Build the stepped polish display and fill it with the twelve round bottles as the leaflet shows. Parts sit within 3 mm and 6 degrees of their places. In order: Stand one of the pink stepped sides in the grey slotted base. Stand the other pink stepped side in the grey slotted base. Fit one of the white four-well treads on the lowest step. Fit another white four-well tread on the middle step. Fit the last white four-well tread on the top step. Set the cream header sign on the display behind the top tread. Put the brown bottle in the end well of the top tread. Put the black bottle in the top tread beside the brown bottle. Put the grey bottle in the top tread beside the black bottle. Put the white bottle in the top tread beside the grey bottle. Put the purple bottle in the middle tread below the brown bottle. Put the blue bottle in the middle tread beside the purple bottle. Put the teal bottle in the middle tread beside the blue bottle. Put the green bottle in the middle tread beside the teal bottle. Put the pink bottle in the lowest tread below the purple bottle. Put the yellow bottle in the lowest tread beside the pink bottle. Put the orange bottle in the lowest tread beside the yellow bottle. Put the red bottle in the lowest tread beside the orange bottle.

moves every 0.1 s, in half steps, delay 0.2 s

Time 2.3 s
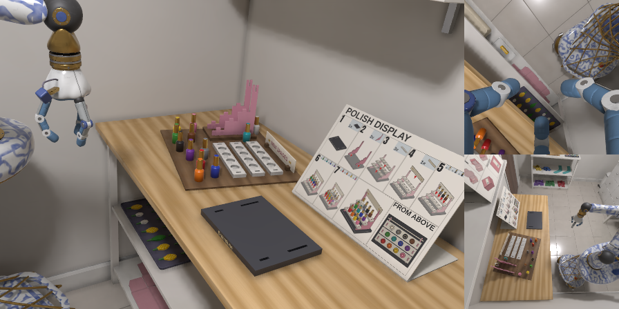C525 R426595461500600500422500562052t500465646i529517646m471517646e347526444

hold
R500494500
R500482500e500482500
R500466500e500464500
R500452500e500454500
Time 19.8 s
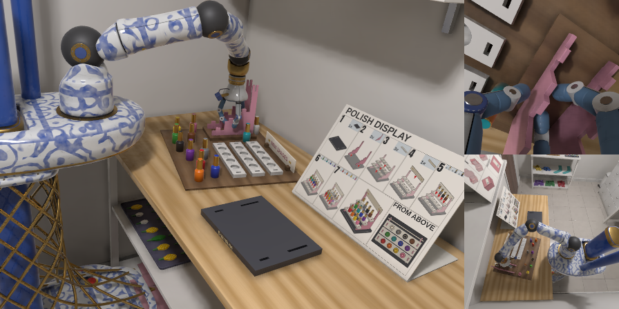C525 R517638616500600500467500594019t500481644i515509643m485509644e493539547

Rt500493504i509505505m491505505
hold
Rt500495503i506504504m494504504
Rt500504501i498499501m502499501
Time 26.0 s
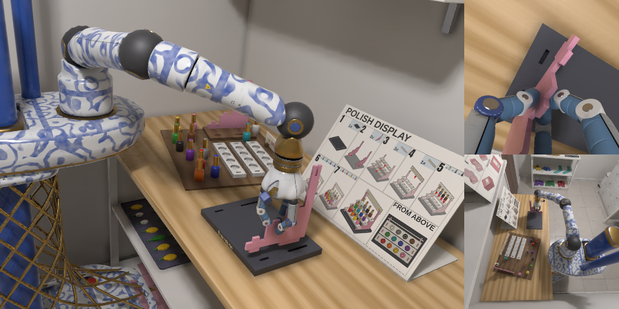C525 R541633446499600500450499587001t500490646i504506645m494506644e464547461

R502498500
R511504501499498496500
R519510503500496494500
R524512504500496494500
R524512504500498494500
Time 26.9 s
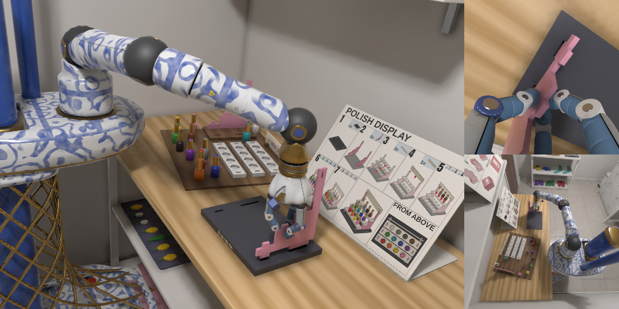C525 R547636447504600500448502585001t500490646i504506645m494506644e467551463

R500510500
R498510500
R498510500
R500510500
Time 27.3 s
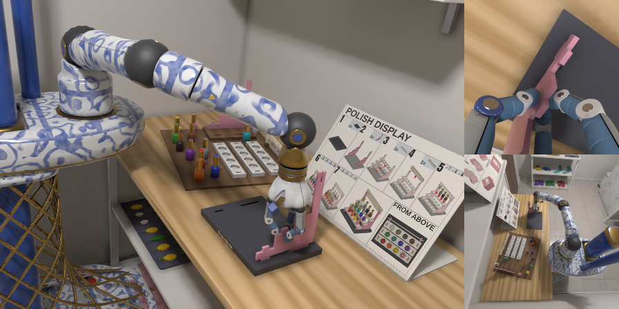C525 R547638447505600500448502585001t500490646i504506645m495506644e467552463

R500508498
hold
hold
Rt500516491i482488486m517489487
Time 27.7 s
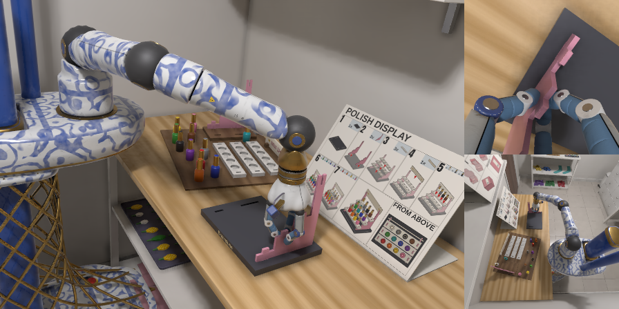C525 R547640447505600500448502585001t500490646i504506645m494506644e467553463

Rt500499500i499500500m501500500
Ri501500500m499500500
Rt500499500i501500500m499500500
Rt500499499i501500499m499500499
Rt500498499i502501499m499501499
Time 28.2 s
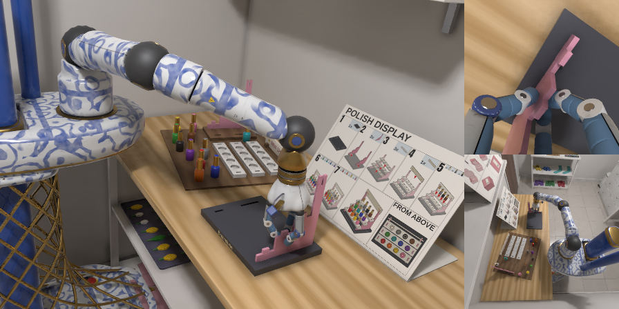C525 R547640447505600500448502585005t500488647i506507646m492507645e467553463

Rt500492499i509504500m492504500
Rt500488500i512504501m490504502
Rt500492501m491503502
Rt500497501i506502501m494502501
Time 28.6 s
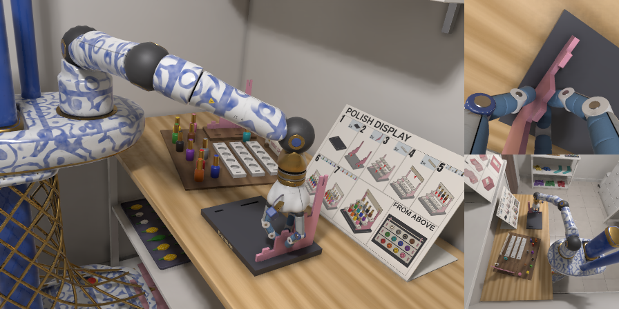C525 R546640447505600500448502585015t500482646i511509645m488509645e467553462

hold
Rt500501500i502500500
hold
hold
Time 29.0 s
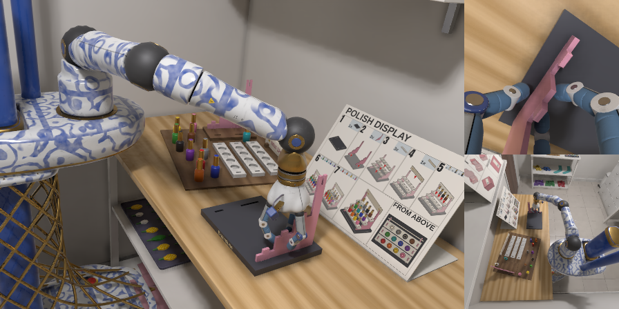C525 R546640447505600500448502585030t500477647i519512647m481512646e467553462

R500476500
R499452502
R487440505
R475442515
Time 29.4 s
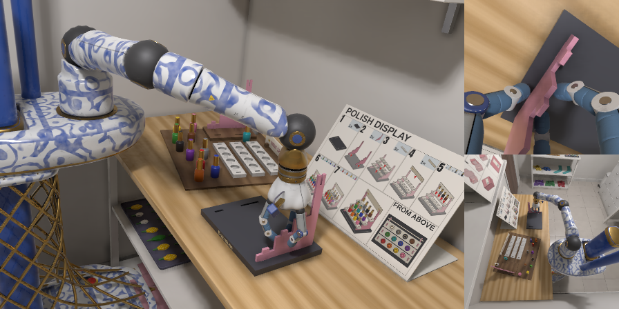C525 R547637447505600500448502585030t500477647i520511646m480512646e467552462

R469454534500502502500e469444493
R467468558500504502500e473442498
R471480581
R475486599500502502500
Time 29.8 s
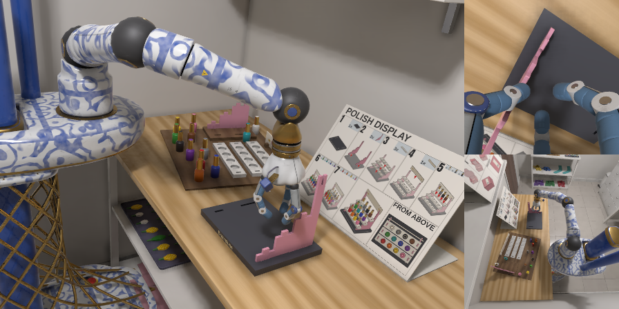C525 R541625454505600499449503586030t500477647i520511646m480512646e460538461

R479492606500504502500
R481494606502504501500
R483496605502504501500
R483496607501504504500
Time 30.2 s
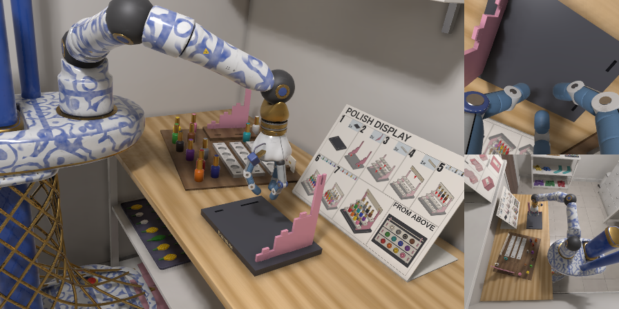C525 R537623473505600499451503587030t500477647i520511646m480512646e458531463

R481496608501504504500
R481494606502504501500
R479496606502504501500e522474540
R481496606500504502500
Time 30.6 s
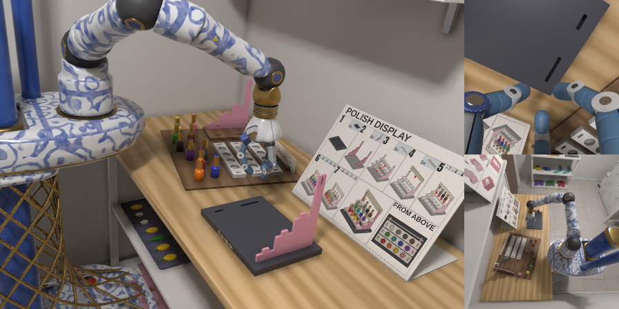C525 R533622496503600499454502589030t500477647i520511646m480512646e462525469

R481496606500504502500
R480494604502504501500
R480494604502506501500
R481496606500506502500
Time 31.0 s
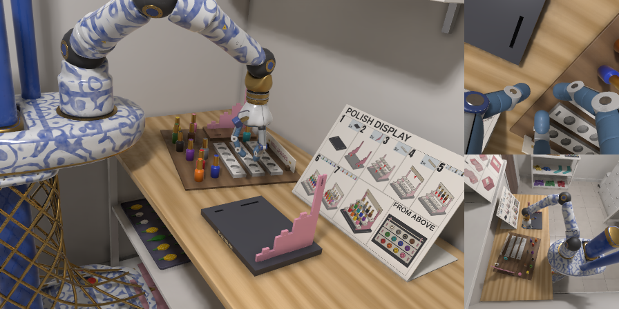C525 R529621519503600499456502590030t500477647i520511646m480512646e467520478

R481496606500504502500
R480494604500504502500
R480494604500504502500
R481494606502504501500
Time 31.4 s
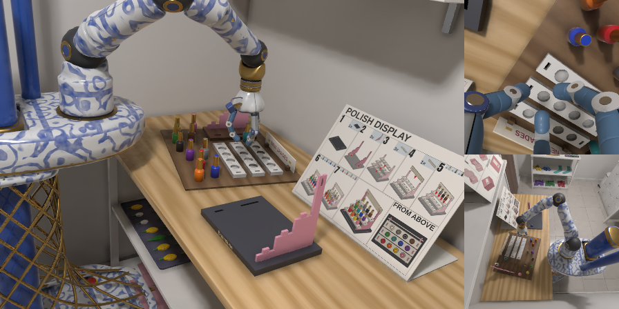C525 R525620542502600499460501592030t500477647i520511646m480512646e474518489

R481494606502504500500
R480494604500504500500
R481494606500504502500e525502574
R481494606502504501500
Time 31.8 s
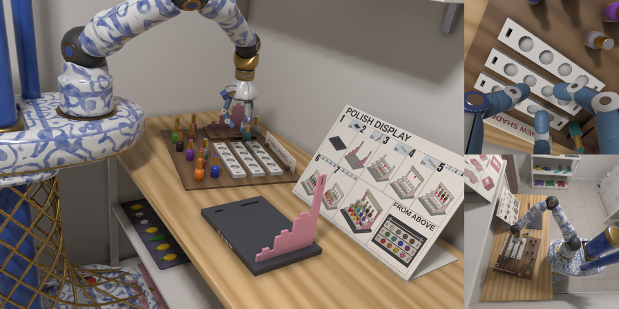C525 R521619565501600499463501593030t500477647i520511646m480512646e481518503

R480496604502504500500
R480496604502504500500
R481494606500504502500
R480494604
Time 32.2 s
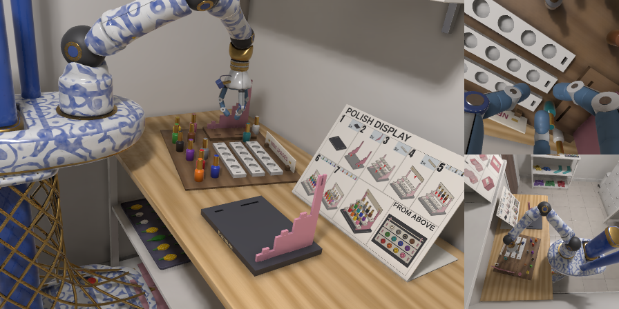C525 R517618588501600499466501594030t500477647i520511646m480512646e486519519

R478496604502502500500
R478496604502504500500
R478500600
R479508592
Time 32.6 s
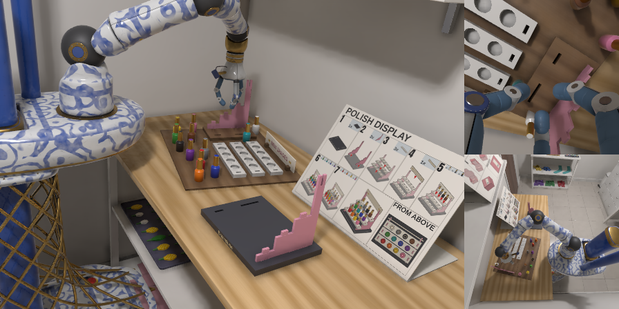C525 R512617611500600499468501595030t500477647i520511646m480512646e489524537

R486520567
R492532543
R495540520e506534515
R498540507e510532500
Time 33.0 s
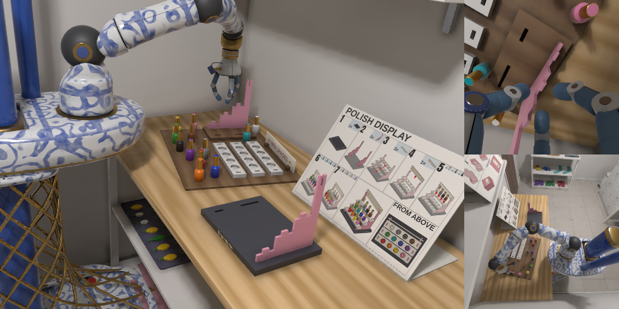C525 R509620629500600499469501595030t500477647i520511646m480512646e488531554

R500526500
hold
hold
hold
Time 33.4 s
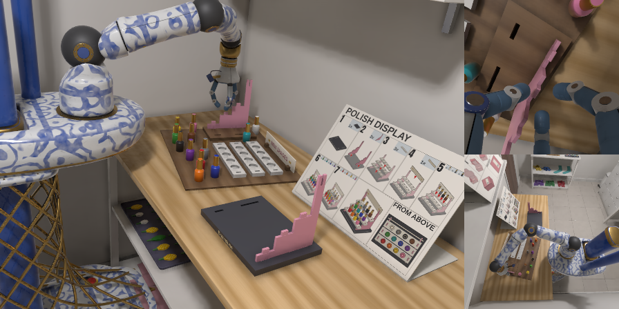C525 R508627631500600500469500595030t500477647i520511646m480512646e489537556

hold
hold
R511514501
R519528503500498500500e511538501
R518534506e511544501
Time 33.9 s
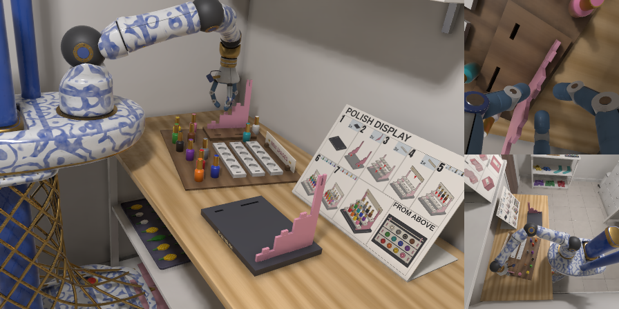C525 R508627631500600500469500595030t500477647i520511646m480512646e489537556

R511534503e509540502
R505534503e506534500
R502530500e506526499
R500518500
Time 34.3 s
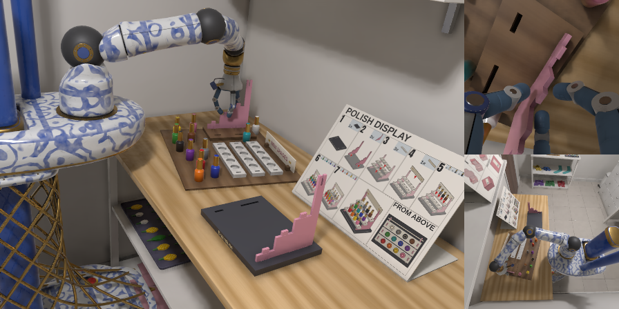C525 R512635631500600499468500595030t500477647i520511646m480512646e491545557

hold
hold
hold
Rt500505500i496498500m503498500
hold
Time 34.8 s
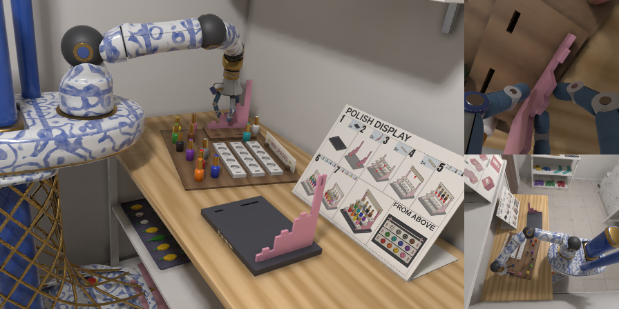C525 R512638631500600499468500595030t500477647i520511646m480512646e492549557

Rt500505500i496498500m503498500
Rt500505500i496498500m503498500
Rt500505500i496498500m503498500
Rt500505500i496498500m503498500
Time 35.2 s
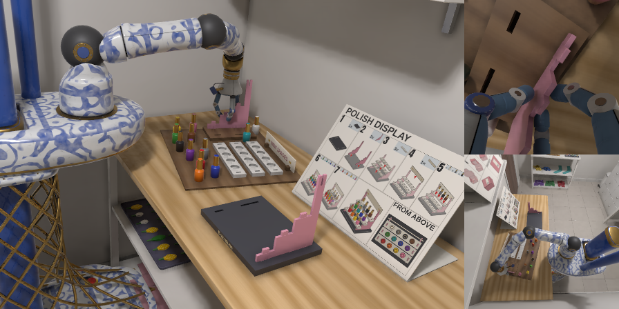C525 R512638631500600500468500595021t500483647i516509647m483510646e492549557

Rt500505500i496497500m504498500
Rt500505500i496497500m504498500
Rt500500499i495497500m504498501
Rt500499499i494496499m499500500
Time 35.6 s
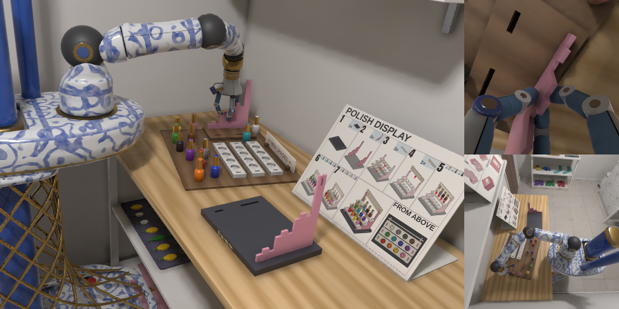C525 R512638631500600500468500595012t500488647i512507647m487508646e492549557

Ri494496499
Rt500502499i498498498m502498499
Rt500514493i485490490m517490491
Rt500525485i473483477m530483478
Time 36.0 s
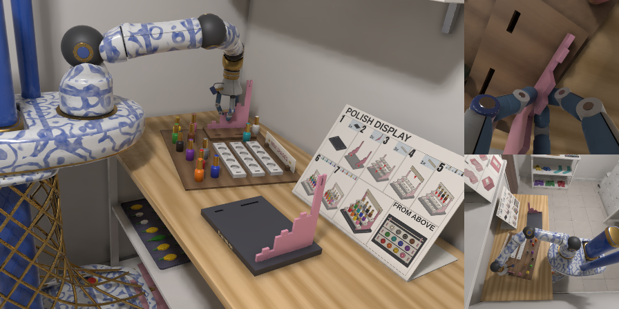C525 R512638631500600500468500595009t500486647i508506648m488507647e492549557

Rt500531478i468479467m532480469
Ri469479469m529481472
R500490500t500529479m530481470
R500474500i470479470
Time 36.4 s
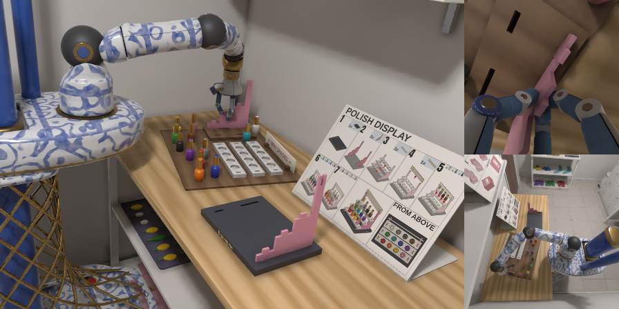C525 R512638631500600500468500595001t500489646i505505645m495505644e492549557

R499458488500498500500
R496450468
R494448444500496500500
R491450422
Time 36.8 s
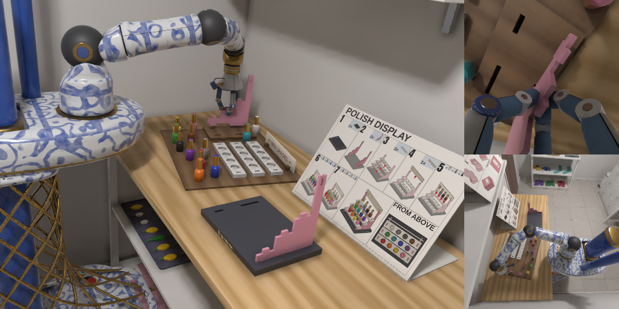C525 R512632630500600500467500595001t500489645i505505645m495505644e492546555

R491454407500496500500
R494460401500496500500
R497470398499496502500i471478470
R503478396499494502500
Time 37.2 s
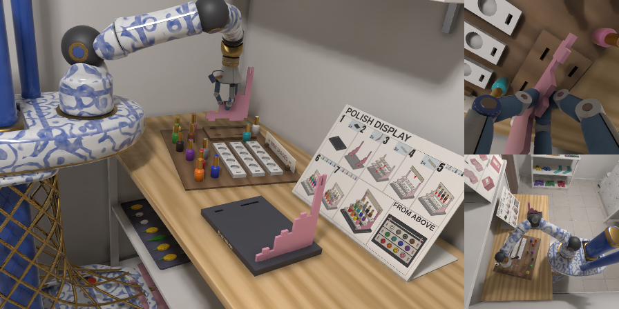C525 R510622613501600500465500594001t500489645i505505645m495505644e493535539

R506486393
R508492393498496500500
R511496394498494500500
R513498396499494502500
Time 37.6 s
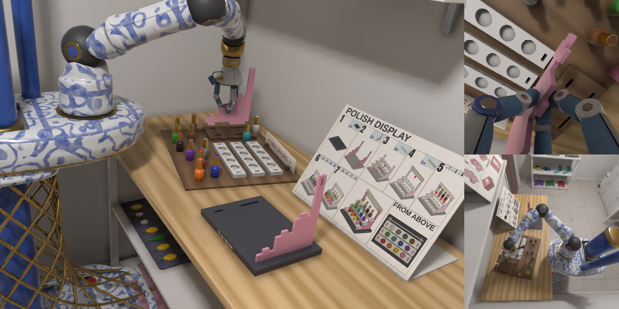C525 R511617587501600500462500592000t500489645i505505645m495505644e489526514

R513496396498494500500
R513496396500494500500t499529479i472477470
R513496396500496500500
R513496396498496500500
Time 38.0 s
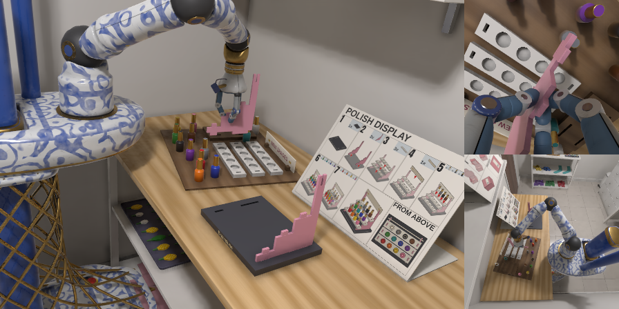C525 R513617567500600500458500591000t500489645i505505645m495505644e484524500

R511498396498494500500
R511502396
R511508396500496500500
R510514399500494500500
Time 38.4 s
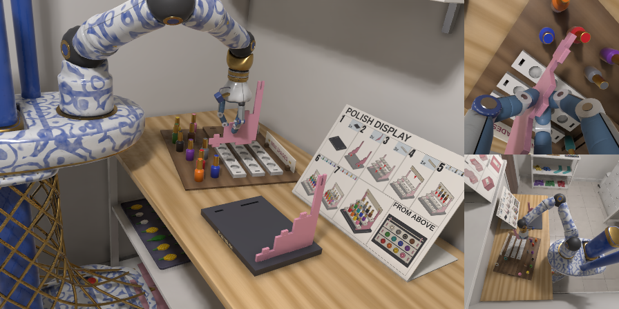C525 R516616544500600500454500589000t500489645i505505645m495505644e474523483

R510518399
R510520399498496499500
R510522399498496499500t499529480i473476471
R510524399
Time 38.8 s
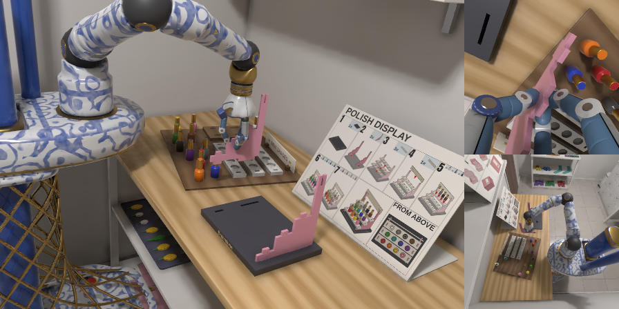C525 R518620519500600501451499587000t500489645i505505645m495505644e462526468

R509528403500498500500t499529480
R509530411t499529479m529481471
R505536431t499529479
R502540458t499529479i473476471
